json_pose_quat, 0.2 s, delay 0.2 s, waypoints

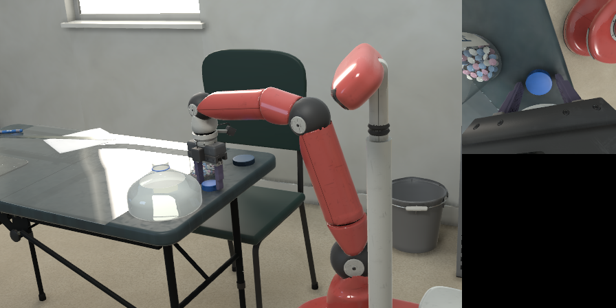R 500 -40 758, 0 0 -100, -98 21 0, 65. Camera -474 1389 1452, 50 -80 -34, -86 -50 -8
{"arm": {"position": [0.500, -0.040, 0.758], "rotation": [0.001, 0.628, -0.778, 0.000], "gripper": 0.065}}

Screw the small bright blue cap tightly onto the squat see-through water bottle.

{"arm": {"position": [0.501, -0.040, 0.754], "rotation": [-0.002, 0.630, -0.776, 0.002], "gripper": 0.060}}
